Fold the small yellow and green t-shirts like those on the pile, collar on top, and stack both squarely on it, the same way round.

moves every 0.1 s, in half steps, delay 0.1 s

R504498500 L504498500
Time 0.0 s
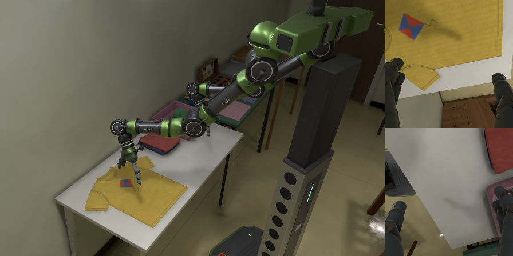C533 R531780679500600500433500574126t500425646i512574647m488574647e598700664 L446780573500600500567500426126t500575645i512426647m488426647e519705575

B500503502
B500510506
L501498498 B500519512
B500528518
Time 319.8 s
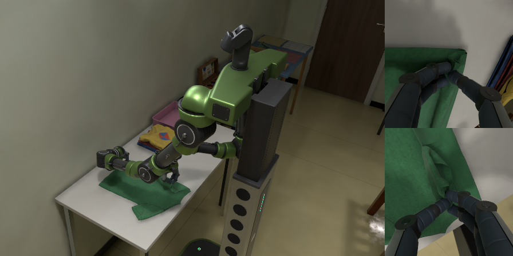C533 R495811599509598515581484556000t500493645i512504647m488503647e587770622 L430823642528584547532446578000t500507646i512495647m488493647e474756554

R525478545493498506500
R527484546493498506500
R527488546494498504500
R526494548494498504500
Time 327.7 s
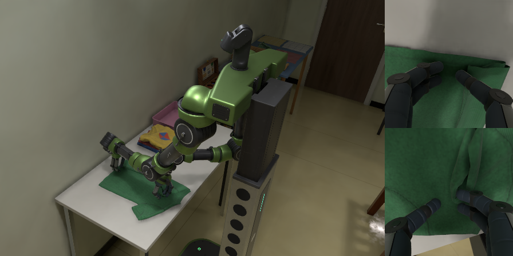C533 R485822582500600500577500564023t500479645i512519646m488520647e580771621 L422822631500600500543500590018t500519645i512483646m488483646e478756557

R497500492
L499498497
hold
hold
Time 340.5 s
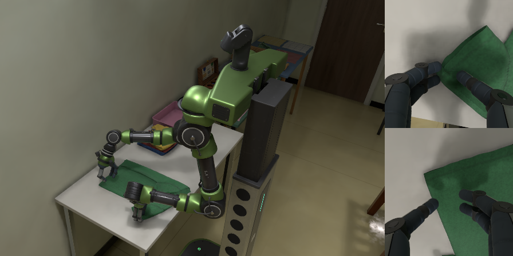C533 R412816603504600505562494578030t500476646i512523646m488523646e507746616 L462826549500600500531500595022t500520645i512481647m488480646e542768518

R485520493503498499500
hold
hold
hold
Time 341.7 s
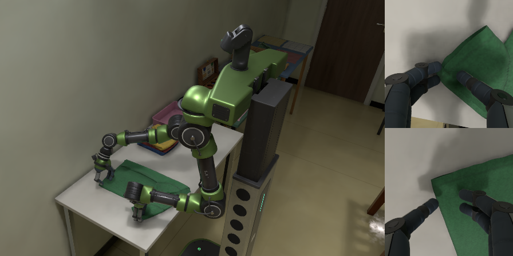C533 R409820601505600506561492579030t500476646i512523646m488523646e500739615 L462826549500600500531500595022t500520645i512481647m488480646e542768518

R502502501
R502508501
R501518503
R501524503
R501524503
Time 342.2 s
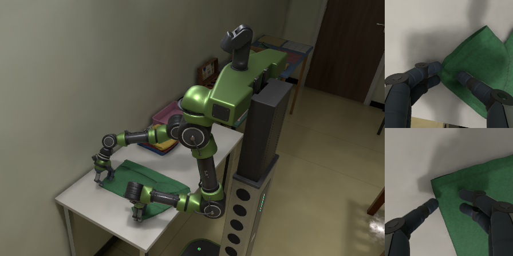C533 R409821601505600506561492578030t500476646i512523646m488523646e500738615 L462826549500600500531500595022t500520645i512481647m488480646e542768518

R500518500
R503512499
hold
hold
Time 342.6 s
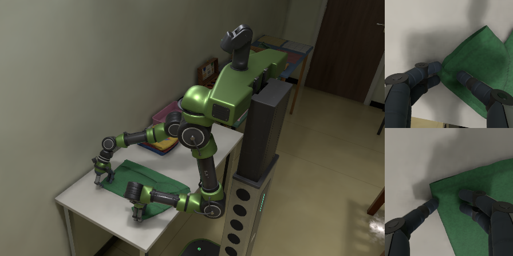C533 R409825601505600506561492578030t500476646i512523646m488523646e497735615 L462826549500600500531500595022t500520645i512481647m488480646e542768518

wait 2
R504500502
R504504502
R504506502 L502504501
R504508502
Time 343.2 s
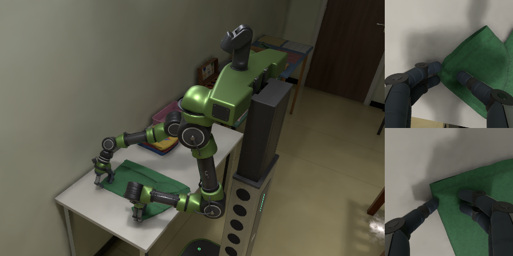C533 R409825601505600506561492579029t500476645i512523646m488523646e496734615 L462826549500600500531500595022t500520645i512481647m488480646e542768518

R504506502
hold
hold
Rt500498501
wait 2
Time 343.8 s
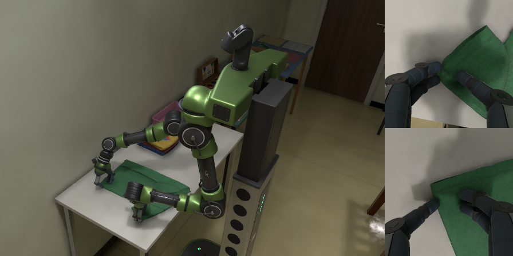C533 R408825601504600506561493579028t500477645i512523646m488523646e495733615 L462826549500600501531500595022t500520644i512481647m488480646e542768518

R505504503t500503500i500496500m500496500 Lt500497499i500504499m500504499
Lt500489497i500510497m500510497
Rt500504500i500496500m500496500 Lt500481492i500516494m500516494
Ri500496500m500496500 Lt500482492i500516494m500515494
Rt500503500i500496500m500496500 Lt500487494i500512495m500512496
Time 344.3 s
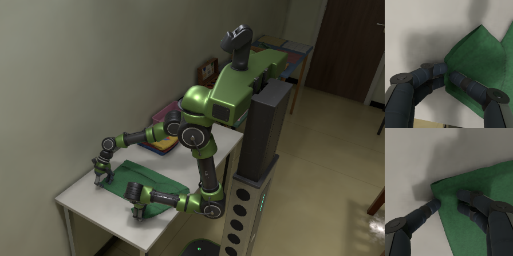C533 R408825601504600506561493579022t500480645i512519646m488519646e496733615 L462826549500600500531500595000t500506640i512492643m488492642e542768518

Rt500503501i500496500m500496500 L502500501t500491497i500509497
Rt500503501i500496500m500496500 L502502501
R507504503t500503501i500495500m500496500 Lt500490496i500509497m500509497
Rt500504500i500495500m500496500 L500502500t500489495i500510496m500510496
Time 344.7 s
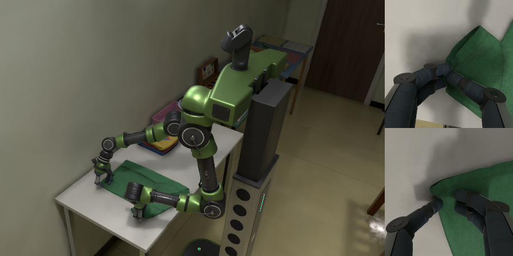C533 R408825601504600506561493579014t500483645i512515646m488515646e496733615 L462827549500600500531500595000t500505640i512494643m488493643e542768518

Rt500505500i500495500m500495500 Li500511496m500511496
Rt500505500i500495500m500495500 L502504501
Rt500504500i500495500m500495500
Rt500504500i500494500m500495500 Lt500488494i500511495m500511495
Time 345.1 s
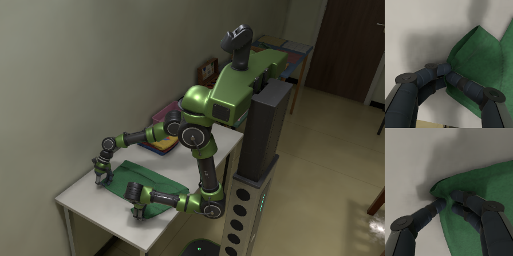C533 R408825602505600506561492579005t500488645i512510647m488510647e496733615 L462827549500600500531500595000t500505640i512495644m488494644e542768518

Rt500504500i500494500m500495500
Rt500504500i500494500m500494500
Rt500505500i500494500m500494500
R505506498t500506500i500499500m500494500
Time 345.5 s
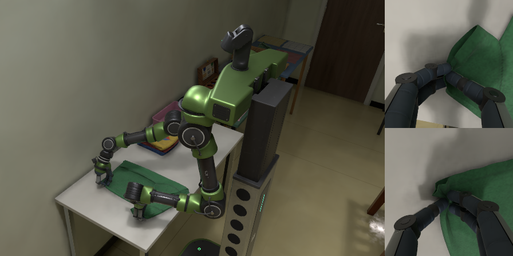C533 R408825602505600506561492578000t500491646i512506647m488506647e495733615 L462827549500600500531500595000t500504640i512495644m488494644e542768518

R505506498t500505498i500495498m500495498
Rt500515493i500486494m500487494
R504504500t500522487i500479490m500481490
Rt500524485i500478489m500480489
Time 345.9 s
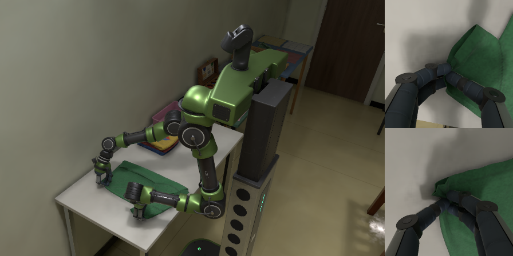C533 R408825602505600506561492578000t500493646i512505647m488503647e495733615 L462827549500600500531500595000t500504640i512495644m488494644e542768518

Rt500523486
R506504501
Rt500521488
hold
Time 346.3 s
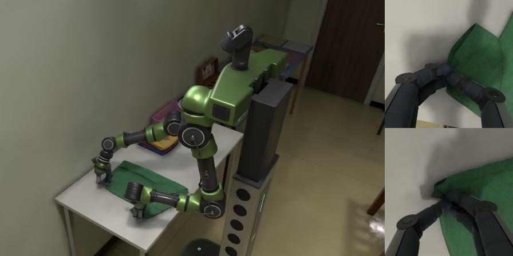C533 R408825602505600506561492578000t500496644i512505647m488499645e496733615 L462827549500600500531500595000t500504640i512495644m488494644e542768518

hold
hold
R504506500
hold
hold
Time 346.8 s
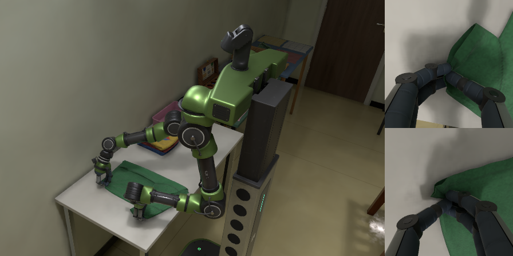C533 R408825602505600506561492578000t500496644i512505647m488499645e496733615 L462827549500600500531500595000t500504640i512495644m488494644e542768518

R506504501
hold
hold
hold
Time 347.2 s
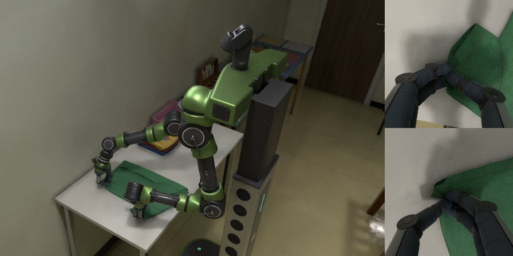C533 R408825602505600506561492578000t500496644i512504647m488499645e496733615 L462827549500600500531500595000t500504640i512495644m488494644e542768518

hold
R504502500497500501500 L502496501
R506500501 L502488501498498499500
R506496501494500504500 L504476502497494501500
R507492503493500506500 L505466504497492501500
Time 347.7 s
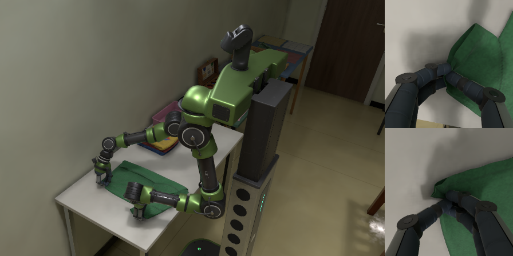C533 R408825602504600506562493579000t500496644i512504647m488499645e497735615 L462826549500600500531500595000t500505640i512495644m488494644e542768518

R506486505490502507500 L506466505498492504500
R506482505490500507500t500518489
R505486504493500506500
L502496501
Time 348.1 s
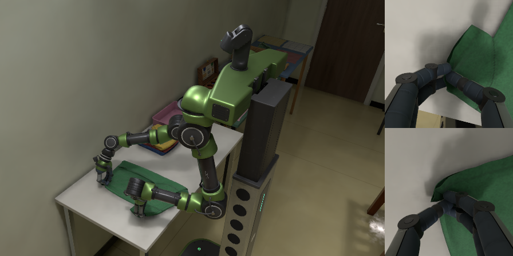C533 R409824602501600501562498578000t500498643i512501646m488499645e502741617 L462821549499600499527502596000t500504640i512495644m488494644e543767517

R504496502
hold
hold
hold
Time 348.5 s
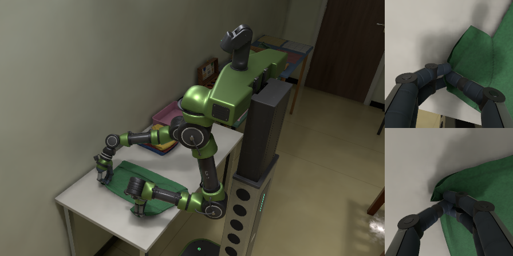C533 R409823602500600499562501579000t500498643i512501646m488499645e503742617 L462821549499600499527502596000t500504640i512495644m488494644e543767517

hold
hold
L504498502
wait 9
L501498503496500498500
R502496501 L500494504490500498500
R502494501499500502500 L501490507483500494500
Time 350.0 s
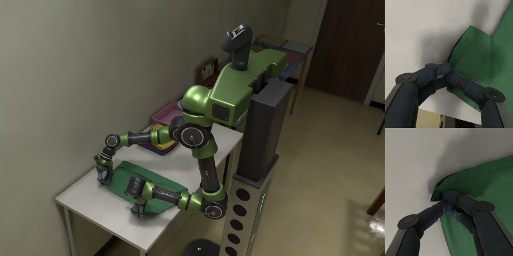C533 R409823602500600499562501579000t500498643i512501646m488499645e503742617 L462821550499600498527502596000t500504640i512495644m488494644e543767517

R502492501496500503500 L502484510478500494500
R503490504494500504500 L506470516478498496500
R504488506493500506500 L510458520478496501500
R507486508491500505500 L515450525483492503500
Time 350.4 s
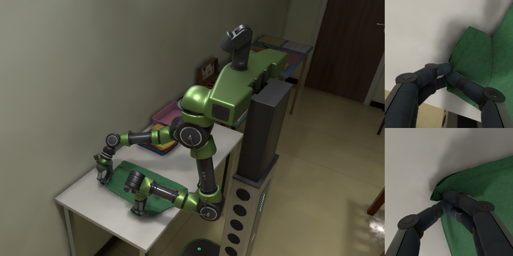C533 R409822602499600498562502579000t500498643i512501646m488499645e504743618 L462818551502599487527512596000t500504641i512495644m488494644e539768515

R508484511491498505500 L519448526489490504500
R507484512491498505500 L521450530494488504500
R509484513490498507500 L522454532497488505500
R509486513490500507500 L525460536499490506500
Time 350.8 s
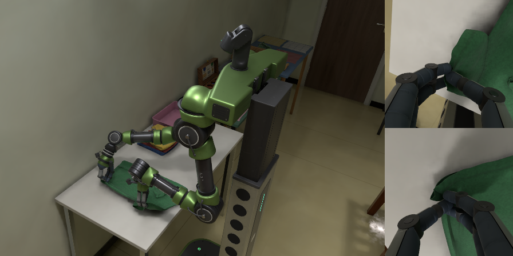C533 R409819604496600493561508579000t500498643i512501646m488499645e507746619 L465810555501598479521520596000t500504641i512495644m488494644e537768512

R508486515490500507500 L527466537499490506500
L520476527500494504500
hold
R504496502
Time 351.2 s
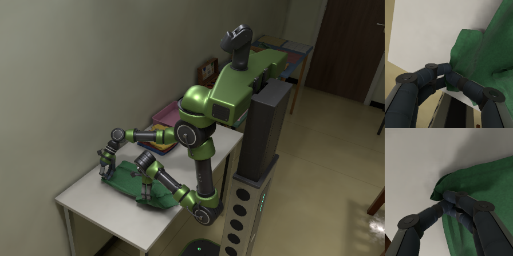C533 R410817606493599488561514578000t500498643i512500646m488499645e510749621 L469804561499598478515522596000t500504641i512495644m488494644e536768509

hold
hold
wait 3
R502498501 L506498507499498502500
R503498504497500501500 L507496512
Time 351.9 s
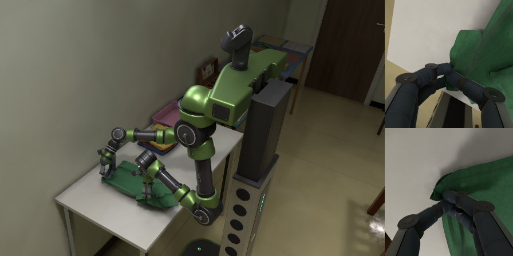C533 R411817606492599488561515578000t500498643i512500646m488499645e511749622 L469804561499598479515521597000t500504641i512495644m488494644e536768509

R506496507495500502500 L513496519500496504500
R507496510494500504500 L517496525500494504500
R507496512493500506500 L522496532502492505500
R508496515491500505500 L524496538502494505500
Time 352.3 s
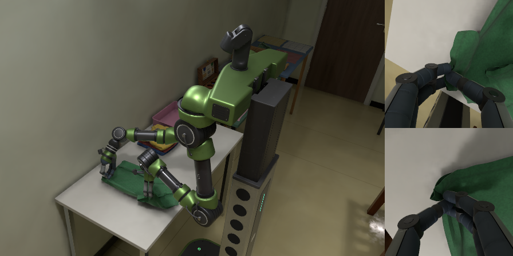C533 R411817607492599485560517578000t500498643i512500646m488499645e511750622 L470803564497598478512522597000t500504641i512495644m488494644e535768507

R510496516491498505500 L525496540500494504500
R510496516491498505500 L527498541500496504500
R510498516490500507500 L527500541
R510498516490500507500 L527504541
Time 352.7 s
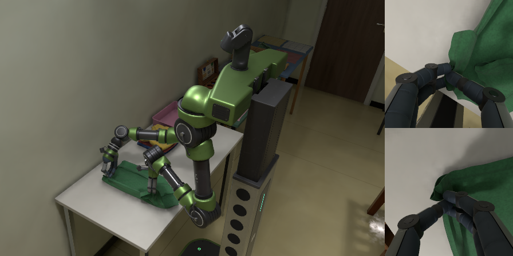C533 R412817609489597481559522577000t500498643i512500646m488499645e513751624 L474803570496598478508522597000t500504641i512495644m488494644e532768505

R510500516490500507500 L527506541501500503500
R510500516490500507500 L528510539
R509502518489500506500 L528512539501500503500
R510502516489498506500 L527514537
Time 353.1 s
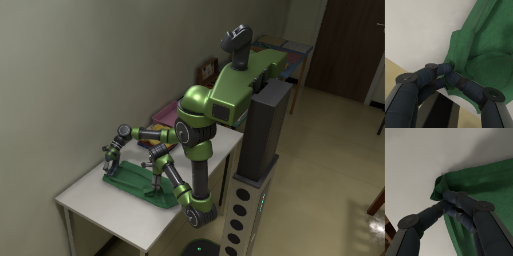C533 R413817612485596475558529576000t500498643i512500646m488499645e516753626 L478804577494597478508522597000t500504641i512495644m488494644e528769504

R508502515489498506500 L526516539500500504500
R509502513490500507500 L524518538
R509504513490500507500 L525522536500500504500
R509506513490500507500 L524524533500500504500
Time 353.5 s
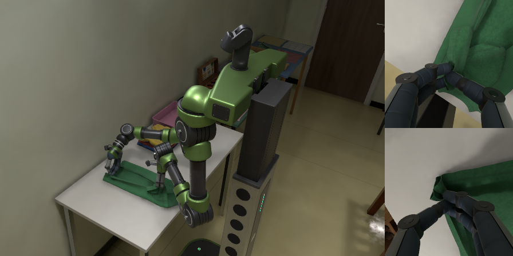C533 R414817614482593469557535574000t500498643i512500646m488499645e517754628 L482807584492597478507522597000t500504641i512495644m488494644e525769505

R507508512489500508500 L523526531502500505500
R507510510489500508500 L521528530502500505500
R507510510488498507500 L520532529500500504500
R507512510488498507500 L519536526500500504500
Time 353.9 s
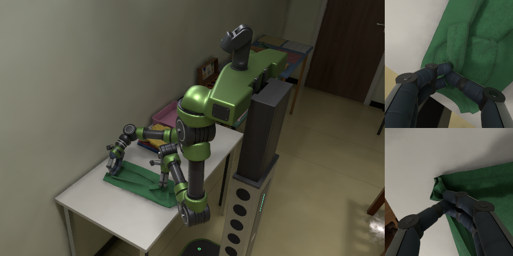C533 R415819616478591463555542572000t500498643i512500646m488499645e519755630 L486811589489597478507522597000t500504641i512495644m488494644e522770506

R505512509488500507500 L517536521
R504512506488500507500 L515534516501500503500
R503508504490500507500 L510526511
R503506504 L507520508499500502500i500511495
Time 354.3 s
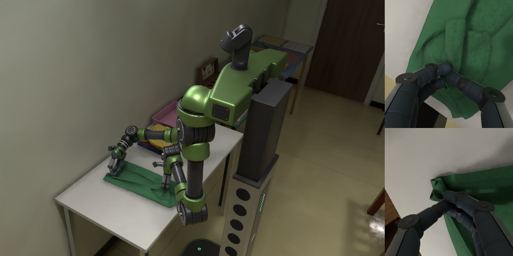C533 R416821618475587457553549569000t500498643i512500646m488499645e518754632 L488817593488597478506523597000t500504641i512495644m488494644e521770507

R504502502496500503500
hold
hold
Lm500512495
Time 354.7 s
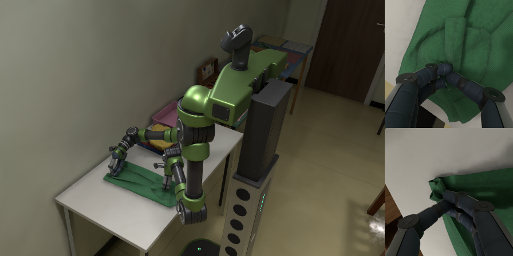C533 R416822618473585454552553567000t500498643i512500646m488499645e518753633 L489820594487597478506523597000t500504641i512495644m488494644e520770507

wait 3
R501498498 Lt500487494
hold
Li500512495
R501498498 Li500512494m500513494
Lt500487493
Li500513494
hold
hold
R504498502 L503500499
R506500507503500499500
